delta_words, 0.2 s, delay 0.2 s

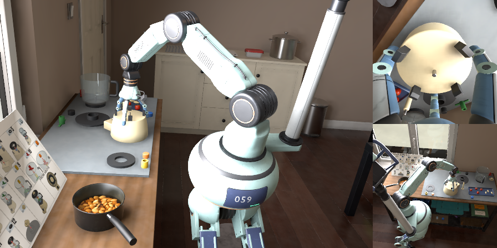R -211 587 1421, -2 100 0, -93 -2 -36, 142, tips 0 -83 146, 70 38 147, -67 37 148. Base. Camera 694, 3 39 92, 100 -9 0

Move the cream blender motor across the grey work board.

R right 1 up 1 near 1 tipaway 0t500484490i512508492m485509492 B500500500
